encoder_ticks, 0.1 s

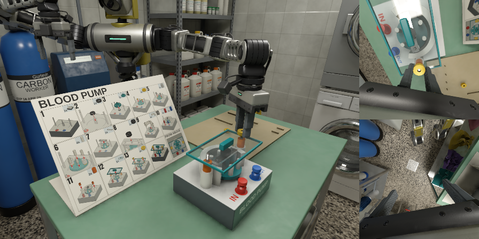R joints 122 52 -90 128 -59 98 -102, 295 -171 314, 0 0 -100, 0 100 0, 110. L joints 84 52 -74 45 79 -95 107, 531 503 166, 0 -1 -100, -91 -42 0, 27. Torso joints 476. Base. Camera 1110 396 440, -91 -11 -40, -12 99 1
3434,2643,1027,3503,1377,3159,886,110,2999,2637,1210,2556,2952,967,3264,27,476,0,0,2048

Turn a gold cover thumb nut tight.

3434,2643,1027,3504,1377,3159,886,110,2997,2635,1216,2556,2948,964,2969,0,476,0,0,2048
